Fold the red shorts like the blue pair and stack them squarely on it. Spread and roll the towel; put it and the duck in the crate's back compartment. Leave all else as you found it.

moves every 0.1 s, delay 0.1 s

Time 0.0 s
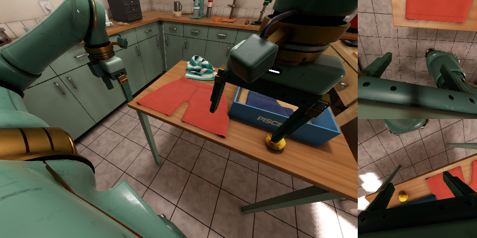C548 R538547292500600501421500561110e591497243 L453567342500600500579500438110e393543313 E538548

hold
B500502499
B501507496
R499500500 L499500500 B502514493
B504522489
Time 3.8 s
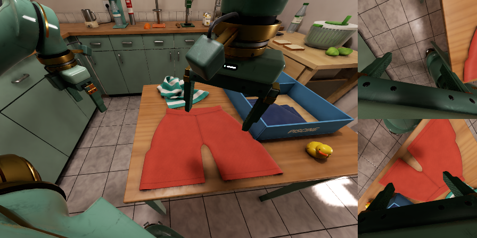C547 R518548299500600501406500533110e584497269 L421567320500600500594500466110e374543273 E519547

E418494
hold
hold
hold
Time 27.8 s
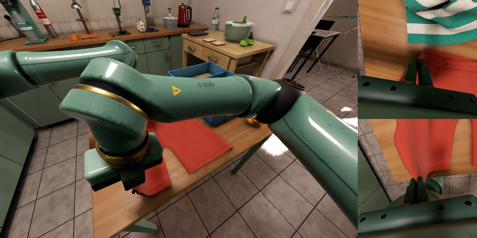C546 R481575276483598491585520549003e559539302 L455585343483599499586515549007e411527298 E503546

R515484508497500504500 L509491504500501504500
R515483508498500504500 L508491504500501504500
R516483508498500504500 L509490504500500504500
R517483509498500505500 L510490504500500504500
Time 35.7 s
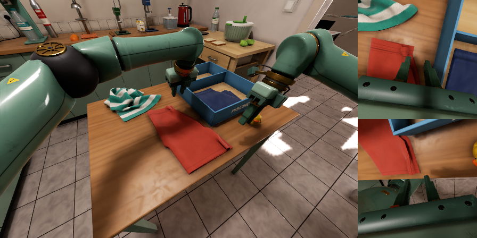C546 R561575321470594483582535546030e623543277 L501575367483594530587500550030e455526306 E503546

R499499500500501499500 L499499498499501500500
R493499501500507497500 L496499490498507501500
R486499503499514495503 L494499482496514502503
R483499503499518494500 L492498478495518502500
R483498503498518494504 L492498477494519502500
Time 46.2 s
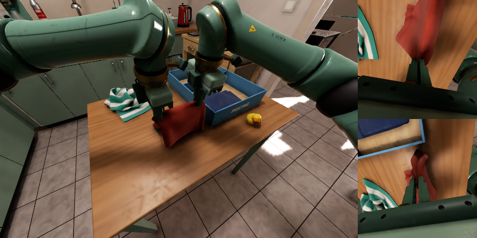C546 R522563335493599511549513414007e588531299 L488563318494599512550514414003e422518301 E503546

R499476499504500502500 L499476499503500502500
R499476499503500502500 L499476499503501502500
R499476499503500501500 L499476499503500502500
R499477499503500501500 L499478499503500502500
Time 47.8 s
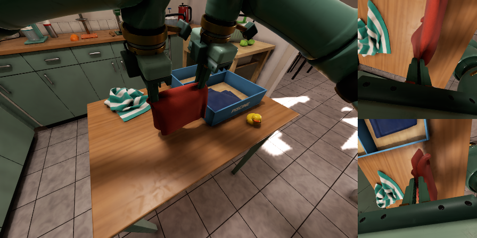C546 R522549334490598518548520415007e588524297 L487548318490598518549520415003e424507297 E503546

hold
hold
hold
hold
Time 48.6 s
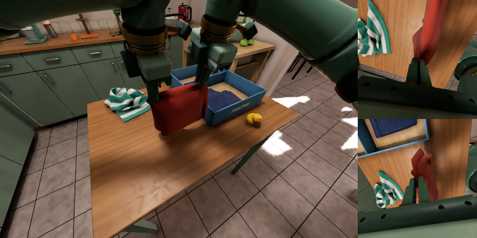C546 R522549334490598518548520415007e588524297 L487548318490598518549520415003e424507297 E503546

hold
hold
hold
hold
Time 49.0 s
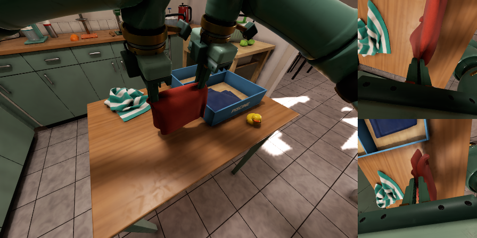C546 R522549334490598518548520415007e588524297 L487548318490598518549520415003e424507297 E503546

hold
hold
hold
hold
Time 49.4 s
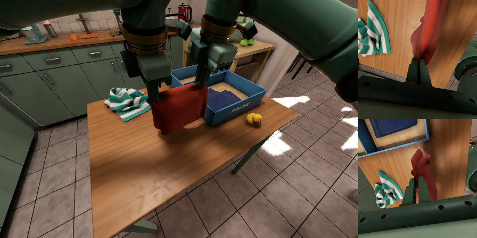C546 R522549334490598518548520415007e588524297 L487548318490598518549520415003e424507297 E503546

hold
hold
hold
hold
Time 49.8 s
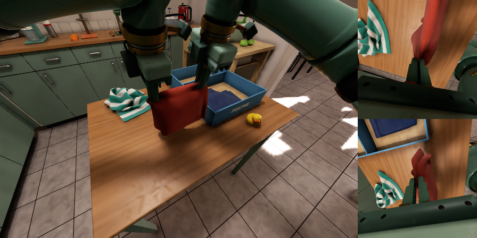C546 R522549334490598518548520415007e588524297 L487548318490598518549520415003e424507297 E503546

hold
hold
hold
hold
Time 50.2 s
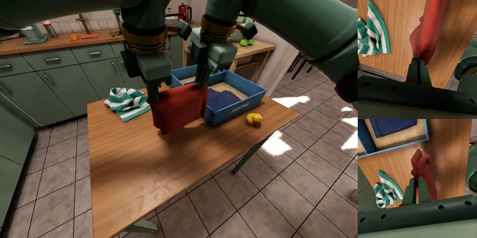C546 R522549334490598518548520415007e588524297 L487548318490598518549520415003e424507297 E503546

hold
hold
hold
hold
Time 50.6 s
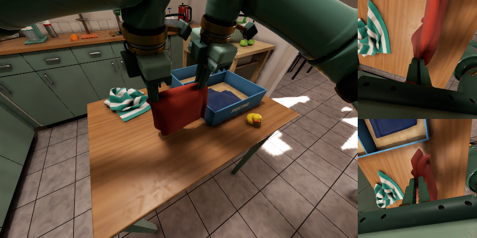C546 R522549334490598518548520415007e588524297 L487548318490598518549520415003e424507297 E503546

hold
hold
R502494495501504500500 L501494501501504501500
R505489492502509500500 L503489503502509501500
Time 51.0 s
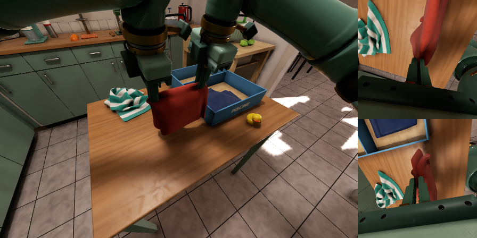C546 R522549334490598518548520415007e588523297 L487548318490598518548521415003e424507297 E503546

R506486490503511500500 L504486503502511501500
R505487490502511501500 L504487503502511500500
R505487490502511501500 L503487504502511500500
R505486490502511500500 L503487504503511500500
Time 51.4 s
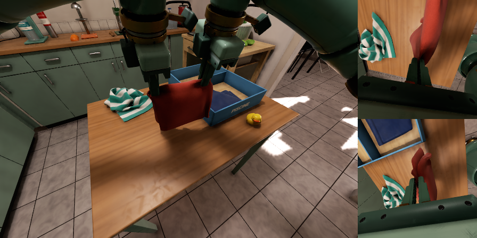C546 R524543331492597522534524409007e590520296 L489543320493597522534523409003e425506297 E503546

R505486489502511500500 L504486503503511501500
R506487489502511500500e504487494 L504487503502511501500e504503502
R506487490502511500500e505485493 L504487503502511500500
R506487491501511501500e505483492 L503487503502511500500e500498499
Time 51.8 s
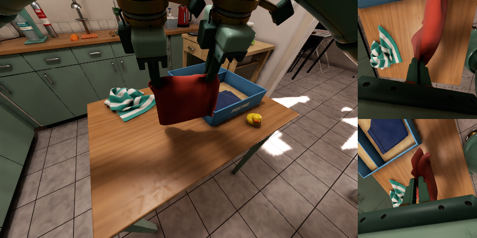C546 R526538327496596527519527406007e592515293 L490537321496597526519526405003e426507298 E503546

R505487490501511501500 L503486503503511501500e500494497
R505487489502511500500 L504486503503511501500e502495498
R505486490502511500500 L504487504502511500500e503498500
R505487491502510500500e502483491 L504488503502510500500
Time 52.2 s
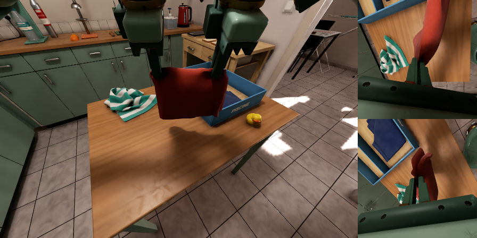C546 R528533323500596530503530405007e593509291 L492532323499596529503529404003e426505297 E503546

R503492493501506500500 L502492501502506500500
R502497496
L500499500
R500499500
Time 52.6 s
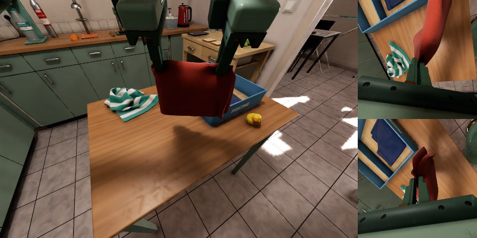C546 R530530321502595531496531405007e594506289 L493529324501595531496531405003e427505297 E503546

hold
hold
hold
B501497502
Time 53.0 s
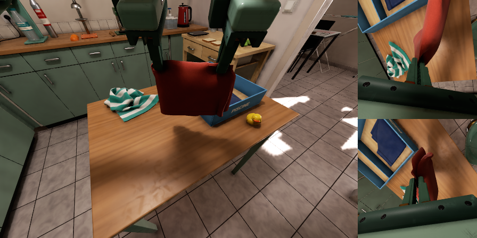C546 R530530321502595530496530405007e594506289 L493529324501595531496531405003e427505297 E503546

B503492505
B505486509
B507479512
B510473516
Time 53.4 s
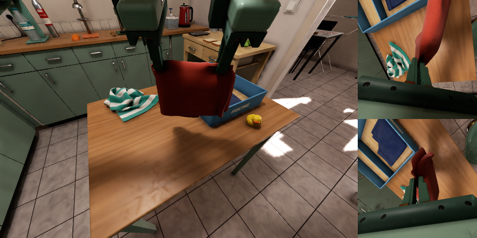C546 R530530321502595530496530405007e595506290 L493529324502595531496531405003e428505297 E503546

B512468519
B514463522
B516458526
B518453529
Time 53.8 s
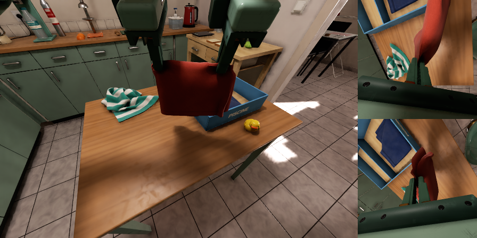C546 R530530321502595530496531405007e595506291 L493529324502595531496531405003e429505297 E503546

B519449531
B520446533
B522443535
B523441536
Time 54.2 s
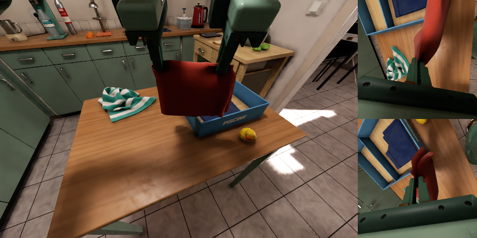C546 R530530321502595530496531405007e596506291 L493529324502595531496531405003e429505297 E503546

B523439537
B524437538
B524438538
B524437539
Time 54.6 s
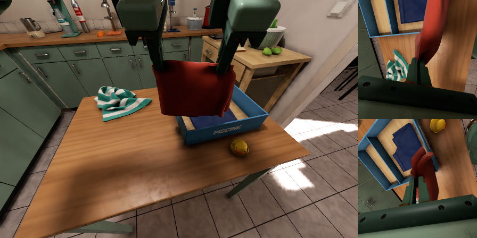C546 R530530321502595530496530405007e595506291 L493529324501595531496531405003e429505297 E503546

B524437538
B523440536
B523441536
B522443535
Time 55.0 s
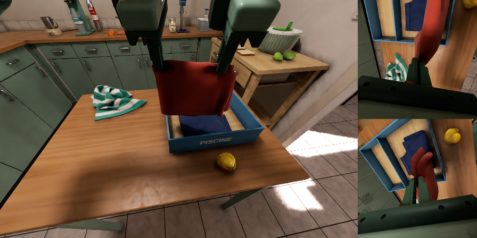C546 R530530321502595530496530405007e595506291 L493529324501595531496531405003e429505297 E503546

B520447532
B519450530
B517454528
B515459525
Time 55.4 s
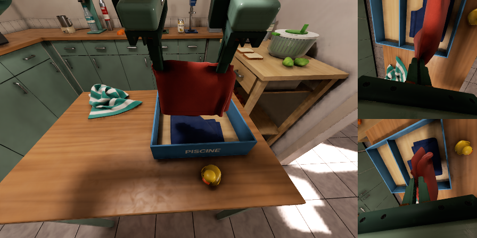C546 R530530321502595530496530405007e595506290 L493529324501595531496531405003e428505297 E503546

B513465522
B512470519
B509475515
B507480511
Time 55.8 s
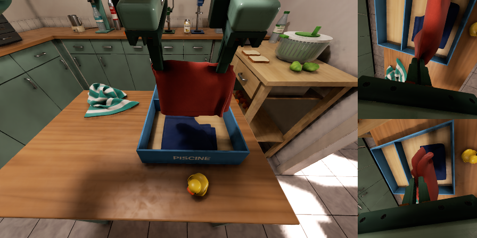C546 R530530321502595530496530405007e594506289 L493529324501595531496531405003e428505297 E503546

B505487508
B502494504
hold
hold
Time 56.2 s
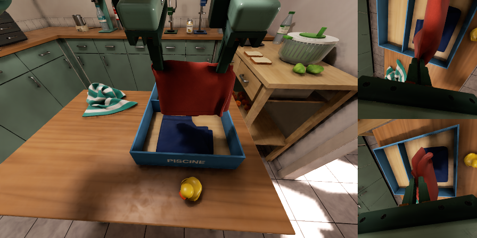C546 R530530321502595530496530405007e593506289 L493529324501595531496531405003e427505297 E503546

hold
hold
hold
hold
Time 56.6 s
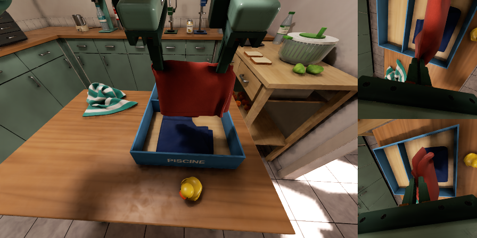C546 R530530321502595530496530405007e593506289 L493529324501595531496531405003e427505297 E503546

hold
hold
hold
hold
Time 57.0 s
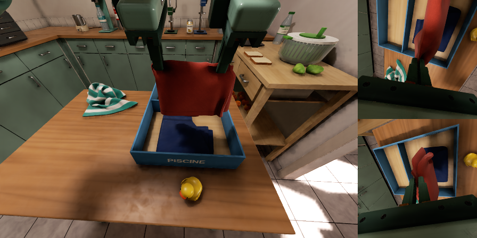C546 R530530321502595530496530405007e593506289 L493529324501595531496531405003e427505297 E503546

hold
hold
hold
hold
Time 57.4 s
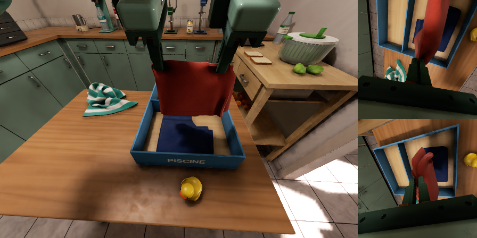C546 R530530321502595530496530405007e593506289 L493529324501595531496531405003e427505297 E503546

R500499514502500500500 L500499513502500500500
R500499528504500500500 L500499527504500500500
R499499535505499500500 L500500535505499499500
R499499534505499500500 L500499534505499499500
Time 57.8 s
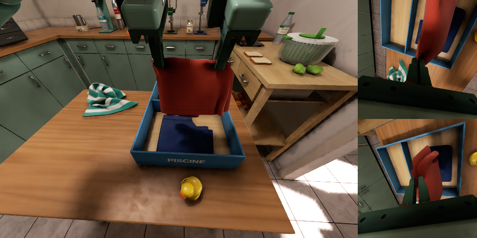C546 R530530328502594533496533406007e592507290 L493529331501594534496534406003e429508299 E503546

R499498532506500500500 L500498532505500499500
R500499531506500500500 L500498531506500500500e510515508
R501499531506500500500 L500499530506500500500e510517508
R501499531506499499500 L501499530506499499500
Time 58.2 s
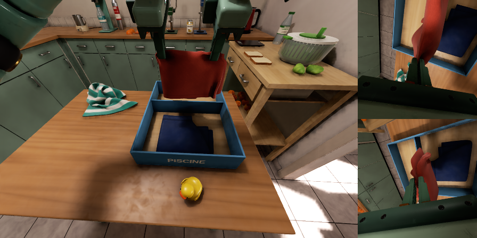C546 R530529342502592540496540408007e588508292 L492529345501592540496540408003e433514302 E503546

R500498529506499499500 L501499529506499499500
R500499529506500500500 L501500529506500499500
R501501531505500500500 L501502530505500500500
R501504531504500500500 L501504531504500500500
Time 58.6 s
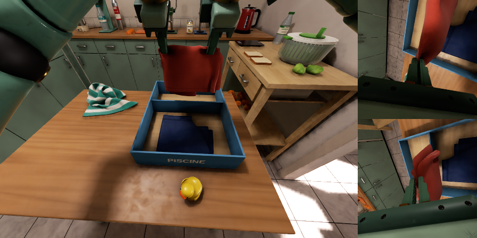C546 R530530355502589546497546412007e584510294 L493529358502589546497546411003e438520305 E503546

R501506531504500500500 L502506531504499500500
R501509529504500500500 L502509529505499499500
R501511523504500500500 L501511523505500499500
R500512516504500500500 L501512516504500499500
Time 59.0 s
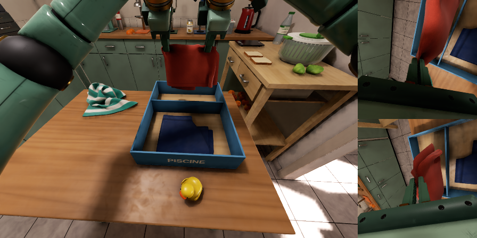C546 R530533368502587550497550414007e579514296 L493533370502586550497550414003e444525306 E503546

R500513507 L500513508503500500500
R500514501 L500514501
R500517499 L500517498
R499519498501500500500e508509501 L500519498
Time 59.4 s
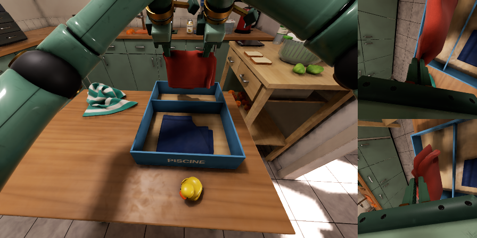C546 R530540371502585552497552415007e581518297 L493539373502585553497553415003e443531307 E503546

R500521497e510509500 L500521498
R501520497 L500520497e495518501
R500519497 L500518496
R500517496 L500517496
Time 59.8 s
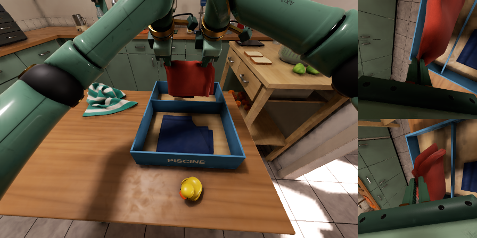C546 R530548370502585553497553415007e584523298 L493548373502585553497553415003e441537308 E503546

R500513493499500500500 L500513493499500499500
R499512488498500500500 L499511488498500500500
R499510481498500500500 L498510481498500500500
R499509476498500500500 L499510476498500500500
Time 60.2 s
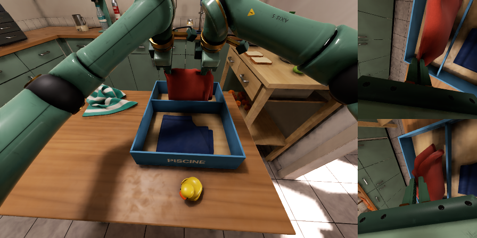C546 R530555366502586551497551414007e587525298 L493554369502586552497552414003e437541307 E503546

R499509472497500500500 L498508472497500500500
R499509470497500500500 L498507470497500500500
R499509470497500500500 L498507470497500500500
R500509471497500500500 L499508472497500500500
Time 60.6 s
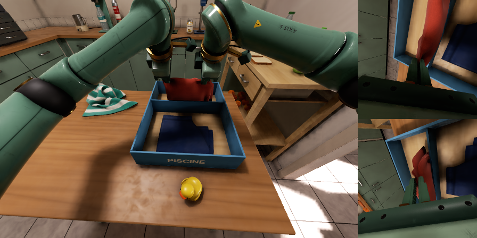C546 R530559355502587549497549413007e592527296 L492558358502587549497549413003e431541306 E503546

R499509473497499500500 L499508474496500501500
R499509476496500500500 L499508475496500501500
R499509477496500500500 L499508476496500500500
R499509477496500500500 L498508477496500500500
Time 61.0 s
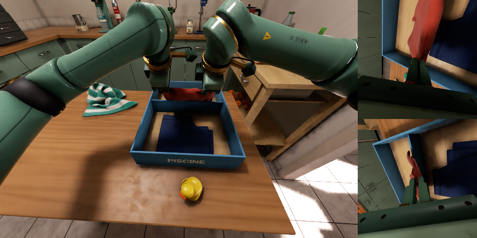C546 R529563345502589545496545411007e595528295 L492562347502589545497545411003e426540305 E503546

R500508477496500500500 L499508477496500500500e494500498
R500508477495500500500 L499508477496500500500e496501499
R499509478495500500500 L499509478495500501500
R499510479496500500500 L499510479495500501500
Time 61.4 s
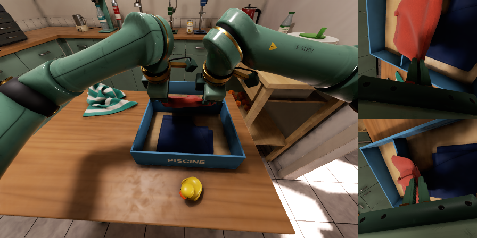C546 R529567335502592539496539408007e597530295 L492566338502592540497540408003e424540305 E503546

R499509479496500500500 L499509479496500500500
R499509479496500500500 L499509479496500500500
R499510481496500500500 L499510481496500500500
R500512482497500500500 L499511482496500500500
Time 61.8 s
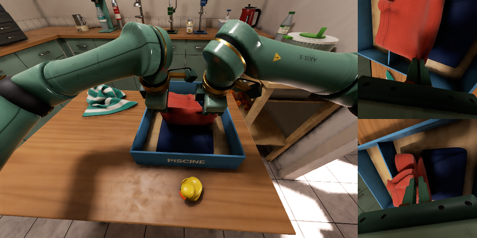C546 R529571327501594534496534406007e598532295 L492570330501594535497535406003e422539304 E503546

R500512482497500500500 L499512482497500500500
R499512482496500500500 L499513482497500500500
R499513483496500500500 L499513483497500500500
R499513484497499500500 L499513483496500501500e499508499
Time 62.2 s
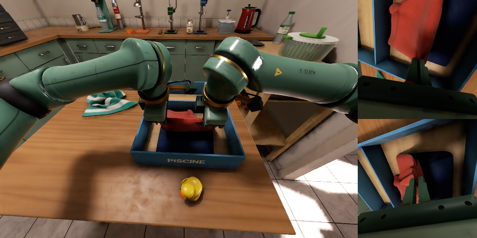C546 R528577319501595530496530405007e599535295 L491576322502595530497531405003e421541304 E503546

R500513484497499500500 L499513484496500501500
R500513485497500500500 L500512485497500500500
R500509490 L499508491498500500500
hold
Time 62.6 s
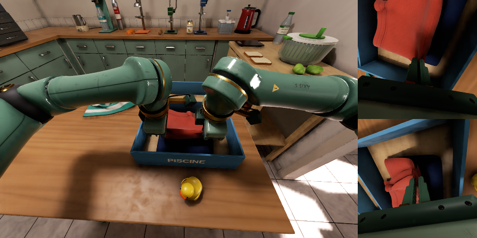C546 R528583314501596526496526404007e599539295 L491582317501596526497526404003e421544304 E503546

R500499499499500500500
hold
hold
hold
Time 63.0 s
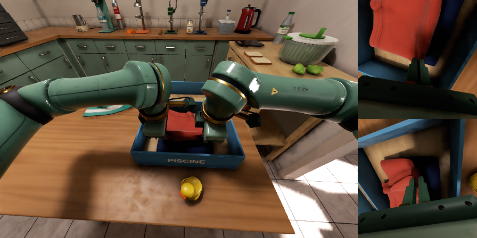C546 R528583313501597525496525403007e599539295 L491582316501597526497526403003e421544304 E503546

hold
hold
R501500499
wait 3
R499501495 L498502494
R497503490 L497504490
